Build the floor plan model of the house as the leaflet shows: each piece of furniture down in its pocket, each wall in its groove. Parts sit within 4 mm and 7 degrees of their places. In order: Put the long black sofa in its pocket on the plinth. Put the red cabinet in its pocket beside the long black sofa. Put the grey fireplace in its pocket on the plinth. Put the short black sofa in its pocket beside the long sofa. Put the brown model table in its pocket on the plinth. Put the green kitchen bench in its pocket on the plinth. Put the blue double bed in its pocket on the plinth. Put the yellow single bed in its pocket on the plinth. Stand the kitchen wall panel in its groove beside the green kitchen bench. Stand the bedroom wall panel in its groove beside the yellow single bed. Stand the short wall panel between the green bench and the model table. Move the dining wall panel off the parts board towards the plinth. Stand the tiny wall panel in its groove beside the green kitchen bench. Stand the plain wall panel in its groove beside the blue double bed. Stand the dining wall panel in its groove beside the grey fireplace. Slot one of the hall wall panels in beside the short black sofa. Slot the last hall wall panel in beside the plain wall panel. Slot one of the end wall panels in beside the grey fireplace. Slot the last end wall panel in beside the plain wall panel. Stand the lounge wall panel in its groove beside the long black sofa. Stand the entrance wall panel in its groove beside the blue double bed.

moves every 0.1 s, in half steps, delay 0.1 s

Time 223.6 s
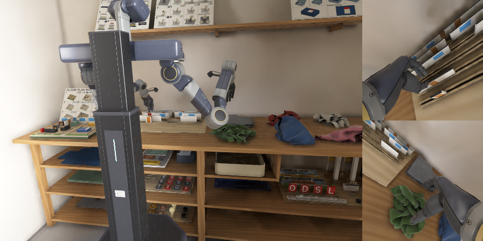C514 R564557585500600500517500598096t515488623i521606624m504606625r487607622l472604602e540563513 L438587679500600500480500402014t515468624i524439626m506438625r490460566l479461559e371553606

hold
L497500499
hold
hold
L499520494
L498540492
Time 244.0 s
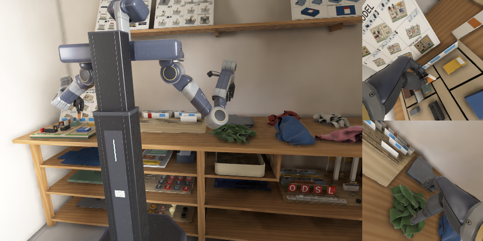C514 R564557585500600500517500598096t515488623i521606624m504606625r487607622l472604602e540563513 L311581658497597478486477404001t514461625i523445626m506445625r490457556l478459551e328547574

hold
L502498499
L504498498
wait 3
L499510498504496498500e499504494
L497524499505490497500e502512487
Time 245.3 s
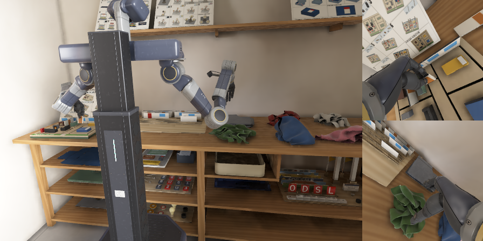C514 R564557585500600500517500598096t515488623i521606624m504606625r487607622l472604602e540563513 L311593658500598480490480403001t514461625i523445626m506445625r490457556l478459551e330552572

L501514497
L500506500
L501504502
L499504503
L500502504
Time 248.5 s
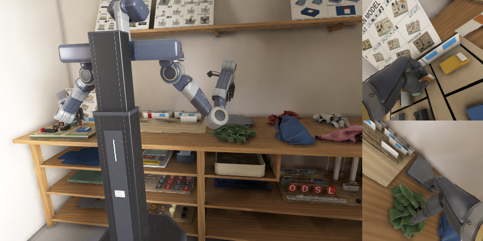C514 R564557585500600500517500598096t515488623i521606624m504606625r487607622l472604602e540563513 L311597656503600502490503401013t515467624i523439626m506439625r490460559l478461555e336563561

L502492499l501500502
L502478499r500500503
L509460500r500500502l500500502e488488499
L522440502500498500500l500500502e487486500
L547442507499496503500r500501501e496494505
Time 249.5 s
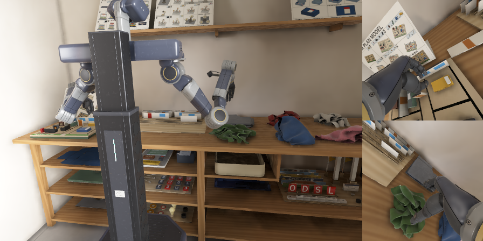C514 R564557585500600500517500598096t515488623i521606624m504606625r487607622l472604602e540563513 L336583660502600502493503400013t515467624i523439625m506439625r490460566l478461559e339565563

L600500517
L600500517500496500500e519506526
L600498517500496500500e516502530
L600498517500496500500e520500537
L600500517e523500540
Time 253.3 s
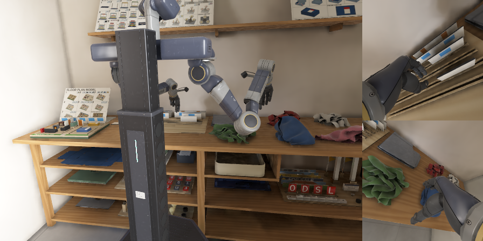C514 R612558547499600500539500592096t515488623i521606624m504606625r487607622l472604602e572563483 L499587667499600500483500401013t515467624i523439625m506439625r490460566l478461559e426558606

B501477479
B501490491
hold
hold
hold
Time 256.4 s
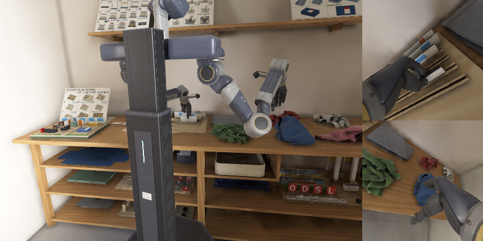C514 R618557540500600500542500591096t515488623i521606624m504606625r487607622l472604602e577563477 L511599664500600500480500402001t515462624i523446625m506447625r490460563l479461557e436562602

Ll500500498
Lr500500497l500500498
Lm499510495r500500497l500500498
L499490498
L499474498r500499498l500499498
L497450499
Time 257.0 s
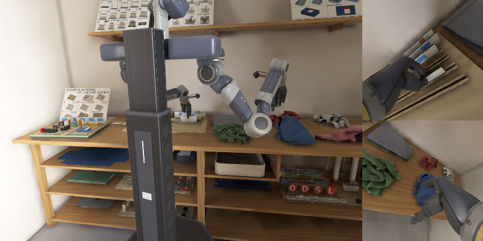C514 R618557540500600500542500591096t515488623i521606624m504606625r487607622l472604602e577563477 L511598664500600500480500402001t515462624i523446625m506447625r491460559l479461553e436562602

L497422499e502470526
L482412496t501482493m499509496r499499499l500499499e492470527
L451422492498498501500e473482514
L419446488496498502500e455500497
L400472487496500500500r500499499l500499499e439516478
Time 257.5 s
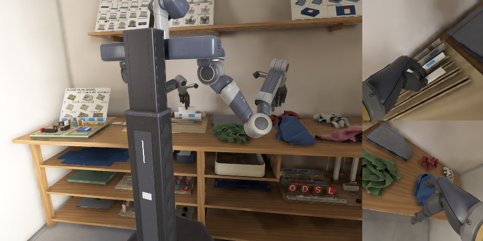C514 R618557540500600500542500591096t515488623i521606624m504606625r487607622l472604602e577563477 L506579663500600499480499402001t515462624i523446625m506447625r490459557l478459551e433557607

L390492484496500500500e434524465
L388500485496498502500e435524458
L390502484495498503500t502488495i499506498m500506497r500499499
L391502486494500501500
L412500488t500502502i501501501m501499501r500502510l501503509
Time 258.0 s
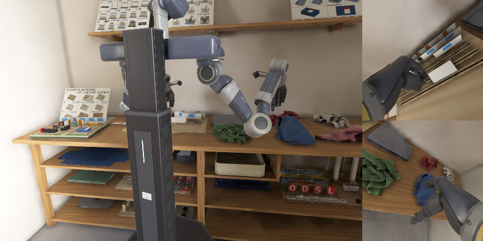C514 R618557540500600500542500591096t515488623i521606624m504606625r487607622l472604602e577563477 L474576659499600496481496402000t515456622i523448624m506451624r490458556l478458551e413564594

L458500493m500499502
Lt499501502
Lt500498499i499502499m500502499
L505502502500500500500t500496498i499503499
L523510513t500503499i500496500m500495499
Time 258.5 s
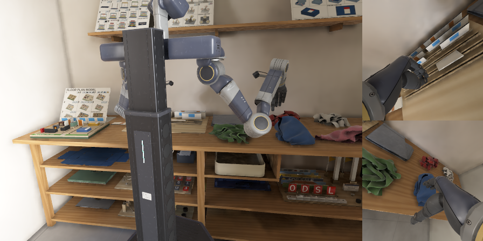C514 R618557540500600500542500591096t515488623i521606624m504606625r487607622l472604602e577563477 L466576658499600494481494402000t515458624i524448625m506449626r490460566l479461559e411565591

L541520521t499514501i500487501m500489501
L548524527502502499500t499519501i501485501m500485501
L548522527503502501500i500484500m500484501
L548522527m500489500
L547526525
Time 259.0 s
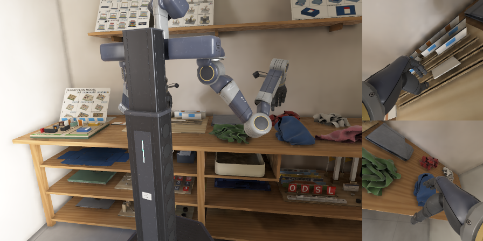C514 R618557540500600500542500591096t515488623i521606624m504606625r487607622l472604602e577563477 L476581664499600495480495402025t515474624i524434626m506435626r490460566l479461560e417563596

L547534525502500499500i500499500
L548542527
L548546527e529490516
L539544522
L520538512
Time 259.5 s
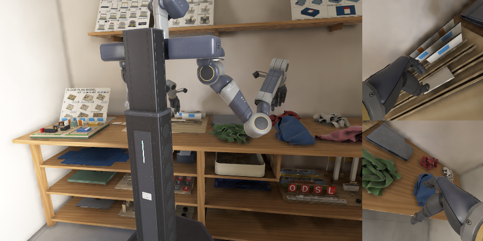C514 R618557540500600500542500591096t515488623i521606624m504606625r487607622l472604602e576563477 L491593672499600495480495402033t515477624i524429626m506429626r490460566l479461560e427561602

L505532502
L499526498
L496522497
L496520497
L497516499
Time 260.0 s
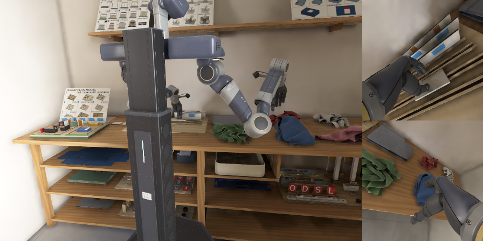C514 R618557540500600500542500591096t515488623i521606624m504606625r487607622l472604602e576563477 L493601673499600495480495402033t515477624i524429626m506429626r490460566l479461560e428562601

L499510498
L498508496
L497508495
L497506495
L497506495
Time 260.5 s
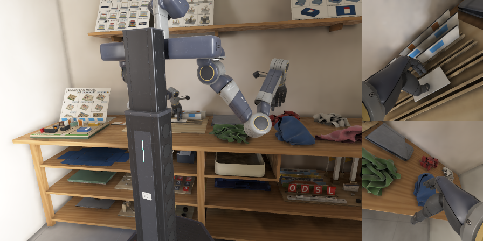C514 R618557540500600500542500591096t515488623i521606624m504606625r487607622l472604602e576563477 L493604673499600496480496402033t515477624i524429626m506429626r490460566l479461560e428564599

L496506493
L496506493t501502501
L495506491
L497506490t501504501
L497506490t500506501i500499500m500499500
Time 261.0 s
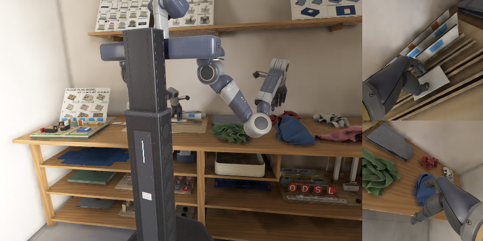C514 R618557540500600500542500591096t515488623i521606624m504606625r487607622l472604602e576563477 L493604672499600496480496402030t515475624i524429626m506429626r490460566l479461560e427564598

L497502495t500506501
L497494499502500499500t500508500i500495500m500495500
L497486495506500499500t500510500i500493500m500493500
L495484491510500497500t500505499
L496490493t500500499
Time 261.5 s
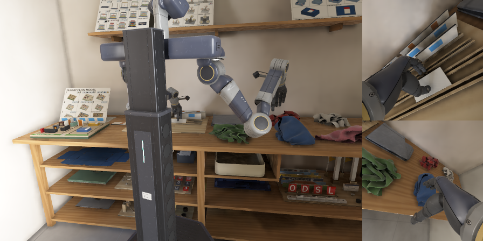C514 R618557540500600500542500591096t515488623i521606624m504606625r487607622l472604602e577563477 L493603671499600497480497402045t515485625i524425626m506424626r490460566l479461560e427565597

hold
hold
L493500479509500500500e486514478
L487498459518500500500e476532451
L488504465517500498500
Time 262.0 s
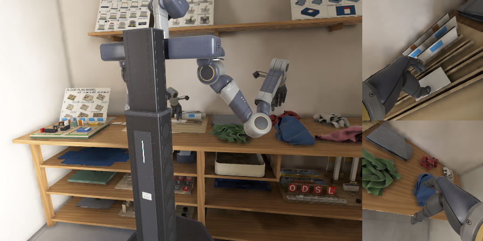C514 R618557540500600500542500591096t515488623i521606624m504606625r487607622l472604602e577563477 L492602668500600503480503402048t515485624i524422626m506421626r490460566l479461560e425567594

L495512482512500496500
L500514496
L501510502502500499500
L498504505
L499502507
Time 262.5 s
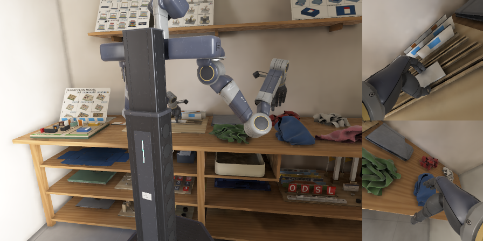C514 R618557540500600500542500591096t515488623i521606624m504606625r487607622l472604602e577563477 L491604664502599512480513403049t515486624i524422626m506421626r490460566l479461560e422573586

L500502509
L500502509t500498501
L499500507
L497498504
L498498501498500501500t500497500
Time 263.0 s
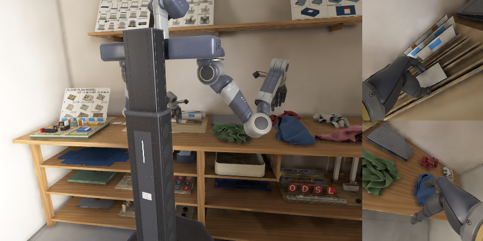C514 R618557540500600500542500591096t515488623i521606624m504606625r487607622l472604602e577563477 L492604667502599512480512403051t515487625i524422626m506421626r490460566l479461560e423572588

L498496501495500503500t500496500
L498492505490500503500t500496499
L500488509486500503500
L502488512488500502500t500500499
L503492514489500501500
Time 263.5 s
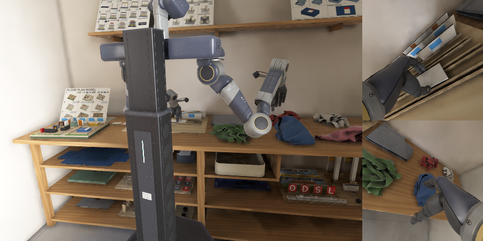C514 R618557540500600500542500591096t515488623i521606624m504606625r487607622l472604602e577563477 L491603668500600505480505402046t515483624i524422626m506421626r490460566l479461560e424569593

L500496509
hold
Lt500501501
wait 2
L497502499
L496506497501502497500
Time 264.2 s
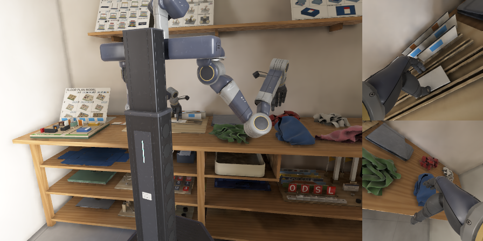C514 R618557540500600500542500591096t515488623i521606624m504606625r487607622l472604602e577563477 L492602670499600500480500402048t515485625i524422626m506421626r490460566l479461560e426566596

L496508497
L498510496
L498510496503500501500
L498508496506500499500
L498506496510500497500
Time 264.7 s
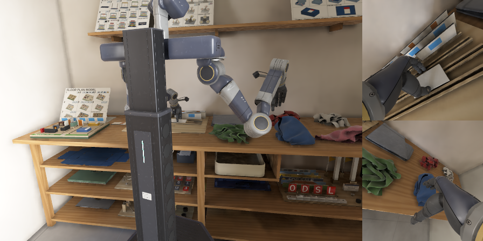C514 R618557540500600500542500591096t515488623i521606624m504606625r487607622l472604602e577563477 L492604669500600501479501402048t515485625i524422626m506421626r490460566l479461560e425568594

L497504495512500498500t500498500i500501500m500501500e491512482
L497500495510500497500t500494499i499503499m500503499r500500499l500500499
Lt500493499i499504499r500500497l500500497
Lt500493499i500504500m500504499l501500497
L497500499i500502500r500500497
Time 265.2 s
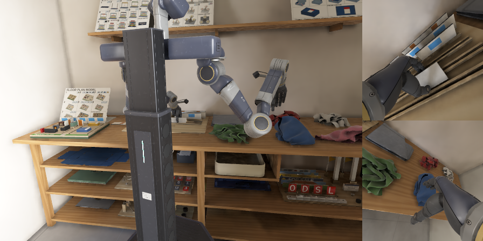C514 R618557540500600500542500591096t515488623i521606624m504606625r487607622l472604602e577563477 L492605668502600509479509403042t515481624i523424625m506424625r490460565l479461558e423570590

L498498496t500496499i500502500r500500497l501499498
Lt500496500i500502500m500502500l500500498
L496498497503498501500t500496500i500502500m500502500r500500497l500500498
L496500497m500502500r500499498l500499498
L498500496500500500500t500496499i500502500m500502500
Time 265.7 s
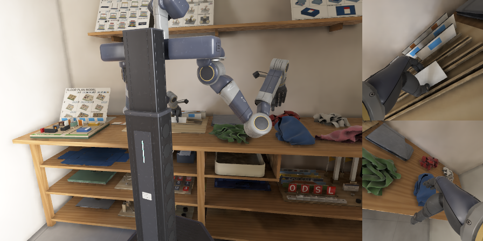C514 R618557540500600500542500591096t515488623i521606624m504606625r487607622l472604602e577563477 L492605668502600509480510403034t515477624i523428625m506427624r490460560l479461555e423571590

L498498496497500499500i500502500m500502500r500499499l500499499
L497498495t500496499i500502500m500502500r499499499l500499499
L497498495498502501500t500498500i500502500
L497500495496502502500t500497500i500502500m500502500
L497498495496500500500t500497500i500502500m500502500r500499499
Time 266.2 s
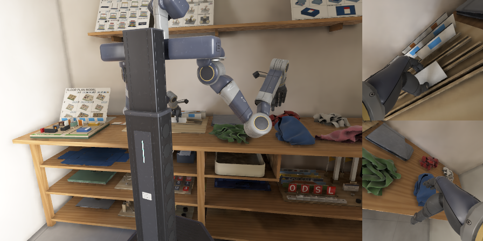C514 R618557540500600500542500591096t515488623i521606624m504606625r487607622l472604602e577563477 L491605667502600508479508402027t515473623i523430625m506430624r490458558l478459553e423571590

L497498495496500500500t500497500i500502500m500502500
L497498495496500500500t500497500i500503500m500502500
L497498495496500500500t500497500m500502500
L497498495496500502500i500503500m500502500
L497498495495500503500t500497500i500503500m500503500
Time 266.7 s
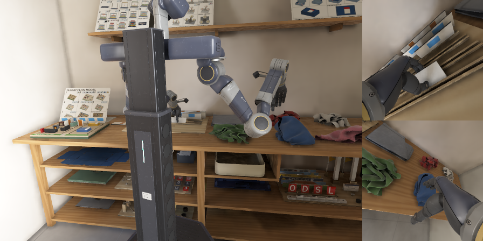C514 R618557540500600500542500591096t515488623i521606624m504606625r487607622l472604602e577563477 L491605666501600504479504402021t515470623i524433625m506433624r490458558l478459553e423570591

L498498496494500501500t500497500i500503500
L499492494t500497499i500503499m500503500
L498486492t500496499i500503499
L496480493i500503499m500502499
L495478491m500501500
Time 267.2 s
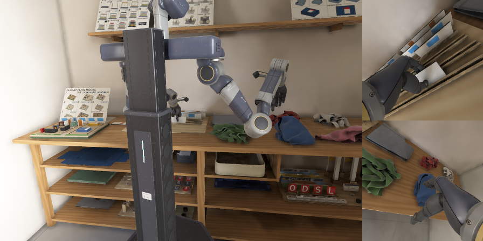C514 R618557540500600500542500591096t515488623i521606624m504606625r487607622l472604602e577563477 L491603664500600500479500402013t516465623i524437624m506437624r490458558l478459553e424569592

L496480493t499505502i500499501m500500501r500502508l500502507
L498488496t500502501m500500501
Lt500504501m500499501
hold
L499498498r500500501
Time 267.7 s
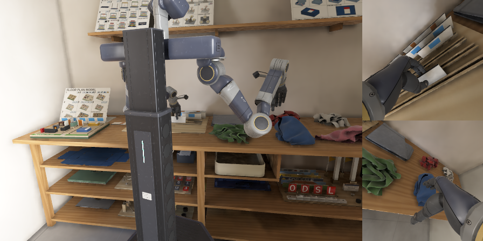C514 R618557540500600500542500591096t515488623i521606624m504606625r487607622l472604602e577563477 L491599663500600500479500402015t515467624i524437625m506437625r490460565l478461559e423569592

L499494498l501500500
L499492498
hold
hold
L495500491498498501500i500501500m500501500
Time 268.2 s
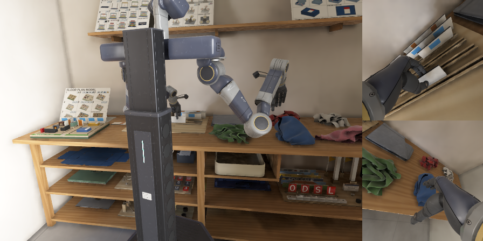C514 R618557540500600500542500591096t515488623i521606624m504606625r487607622l472604602e577563477 L491599663500600500479500402017t515469624i524437625m506437625r490460566l479461560e423569592

L493500486t500497499i500502499m500502499
L494500489t500498500i500503500m500504500
Lt500497500i500504500m500505500
Lt500498501
L497498499t500497501i500505500m500505500
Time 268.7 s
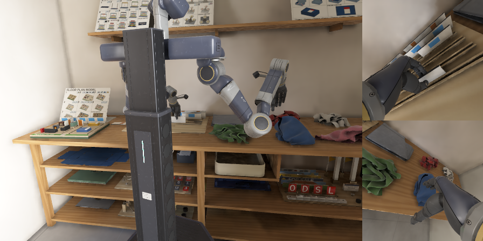C514 R618557540500600500542500591096t515488623i521606624m504606625r487607622l472604602e577563477 L490599661500600500480499402011t515467624i524440625m506440625r490460566l479461560e423570591

Lt500497500i500504500m500505500
Lt500495500i500505500m500505500
Lt500497500i500505500m500503500
Lt499500500i500505500m500500499
Lt500491497i499503499m500504498r500500499l500500499
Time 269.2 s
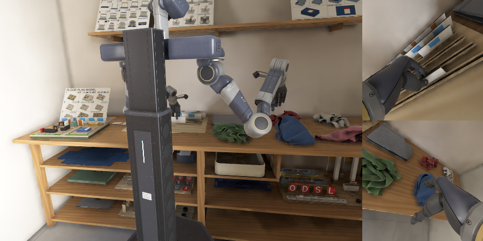C514 R618557540500600500542500591096t515488623i521606624m504606625r487607622l472604602e577563477 L490598661500600500480499402003t515464625i524446626m506446626r490460566l479461560e423569591

Lt501482493i498506497m499508496r500500497l500500497
Lt503476490i497508495m499510495
Lt503478491m499510495r500500497
Li498510496m499511495r500500497l501499498
Ll501499498
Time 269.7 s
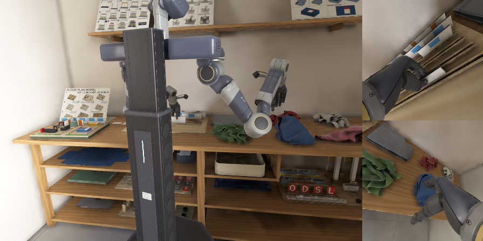C514 R618557540500600500542500591096t515488623i521606624m504606625r487607622l472604602e577563477 L490599661499600499480499402001t515462624i523446625m506447625r490460563l479461557e423569591

Lt502479492r500500497l501499498
Lm499511494l500500498
Lr500499497l500500498
L499488498
L497476499501500497500r500499498l500499498
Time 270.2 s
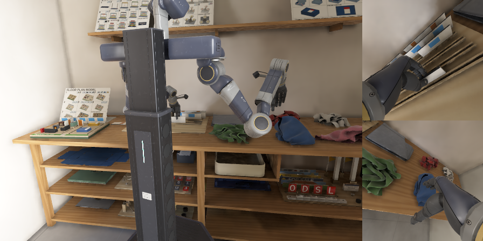C514 R618557540500600500542500591096t515488623i521606624m504606625r487607622l472604602e577563477 L490598661499600500480499402001t515462624i524447625m505447625r490459558l479460553e423569592

L497466499
L497464499
L499476498r500499499l500499499
hold
hold
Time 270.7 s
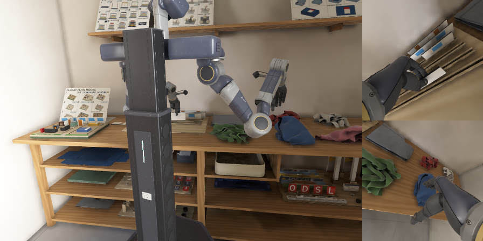C514 R618557540500600500542500591096t515488623i521606624m504606625r487607622l472604602e577563477 L490591661501600500480500402001t515462624i524446625m505447625r490458557l478458551e423568594

Lr499499499
L497496499
L497484499
L499468498
L497442499498502501500
L487424500496504502500e494464540
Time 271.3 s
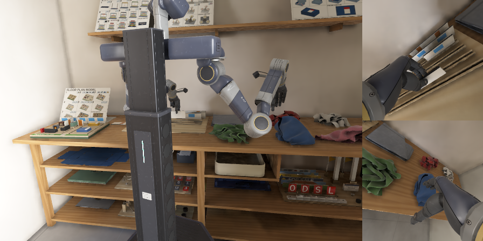C514 R618557540500600500542500591096t515488623i521606624m504606625r487607622l472604602e577563477 L490586661500600499480500402001t515462624i524446625m505447625r490457556l478458551e423567595

L453436505495508503500
L417458510493510504500
L400478512490510503500
L395490515492508502500
L395498515493510504500e450494483
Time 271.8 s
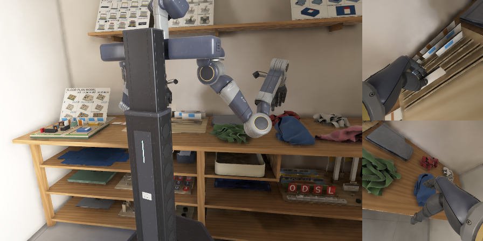C514 R618557540500600500542500591096t515488623i521606624m504606625r487607622l472604602e577563477 L472574664497600494473493404001t515462624i524446625m505447625r490457556l478458551e416561599

L397500514491510505500e451488485
L397500511491510505500
L398504513491508505500
L405516512493508504500
L420526511493508504500
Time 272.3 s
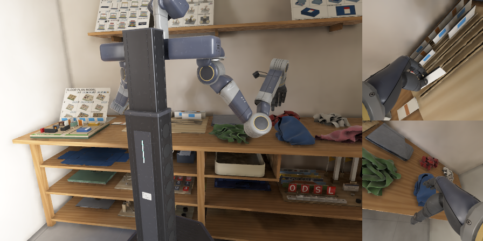C514 R618557540500600500542500591096t515488623i521606624m504606625r487607622l472604602e577563477 L443575668493599486465484408001t515462624i524446625m505447625r490457556l478458551e404559594

L449530507496506505500
L479528502497506504500
L495516498i497511495
L499504498
hold
